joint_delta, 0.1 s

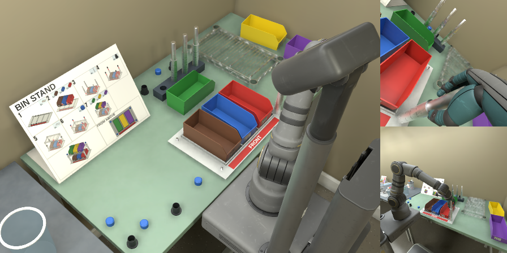R joints 72 16 -2 106 44 48 -89, 272 -378 168, -2 0 -100, 98 -20 -2, 25, tips 13 21 104, 18 58 106, 3 59 105. Torso joints 579. Base. Camera -201 671 1146, 44 -51 -74, -75 -66 1

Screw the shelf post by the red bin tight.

R535644536292418775257501t500500500i500499500m500500500 B500500500
